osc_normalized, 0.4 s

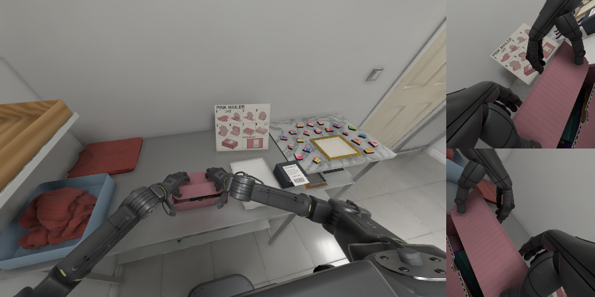R 473 -46 977, 26 13 -96, 85 44 30, 56, tips 14 7 106, 17 74 106, 4 77 105, -10 72 102, -23 73 92. L 477 75 976, 24 -16 -96, -81 52 -29, 56, tips 14 -7 105, 17 -76 106, 3 -77 105, -11 -74 102, -23 -73 92. Base. Camera 131 -17 1522, 69 -15 -71, -21 -98 0

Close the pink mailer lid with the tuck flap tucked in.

[-0.022, -0.017, -0.089, 0.104, -0.196, 0.002, -0.27, -0.002, 0.007, -0.001, 0.000, -0.008, -0.003, 0.000, -0.007, 0.000, 0.000, -0.006, 0.000, 0.000, -0.007, 0.000, -0.020, 0.020, -0.090, -0.132, -0.194, -0.001, 0.11, 0.002, -0.022, 0.001, 0.000, 0.026, -0.002, 0.000, 0.022, 0.000, 0.000, 0.021, 0.000, 0.004, 0.018, -0.002, 0.000, 0.000, 0.000]
